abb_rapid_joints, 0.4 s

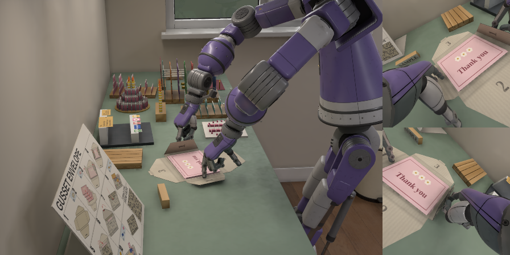R joints 84 18 -119 70 77 -31 23, 464 -36 31, -24 -13 -96, 72 64 -27, 0, tips 33 78 94, 27 109 121, 5 40 64, -10 38 59. L joints 63 51 -105 113 20 -62 116, 324 165 28, -19 -24 -95, -88 -39 27, 72, tips 15 12 123, 15 -105 123, 6 -44 74, -10 -40 66. Torso joints 519. Base. Camera 104 1533 730, 21 -90 -37, -97 -22 -1
T_ROB_R: MoveAbsJ [83.9,18.4,-118.7,70.3,76.9,-31.1,23.1], vmax, fine, tool0;
T_ROB_R: g_MoveTo 0.0;
T_ROB_R: Set_thumb [33.0,78.4,94.1];
T_ROB_R: Set_index [27.0,108.9,121.5];
T_ROB_R: Set_middle [5.2,39.7,64.3];
T_ROB_R: Set_ring [-9.7,38.0,59.0];
T_ROB_L: MoveAbsJ [63.4,51.3,-104.8,113.1,19.9,-62.0,116.4], vmax, fine, tool0;
T_ROB_L: g_MoveTo 71.6;
T_ROB_L: Set_thumb [15.2,12.2,123.0];
T_ROB_L: Set_index [14.7,-105.0,123.3];
T_ROB_L: Set_middle [6.2,-43.8,74.3];
T_ROB_L: Set_ring [-10.1,-40.2,66.2];
Set_torso [519.3];
Set_base [0.0,0.0,0.0];

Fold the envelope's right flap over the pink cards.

T_ROB_R: MoveAbsJ [84.5,18.1,-118.6,71.8,76.2,-31.8,24.4], vmax, fine, tool0;
T_ROB_R: Set_thumb [33.0,78.4,95.0];
T_ROB_R: Set_index [34.1,111.2,120.7];
T_ROB_R: Set_middle [5.2,39.7,64.2];
T_ROB_R: Set_ring [-9.7,38.0,59.1];
T_ROB_L: MoveAbsJ [63.8,51.0,-104.9,111.4,22.4,-60.0,114.9], vmax, fine, tool0;
T_ROB_L: g_MoveTo 72.4;
T_ROB_L: Set_thumb [15.1,12.0,123.1];
T_ROB_L: Set_index [20.0,-105.9,123.2];
T_ROB_L: Set_middle [5.7,-43.4,74.0];
T_ROB_L: Set_ring [-10.2,-39.7,66.1];
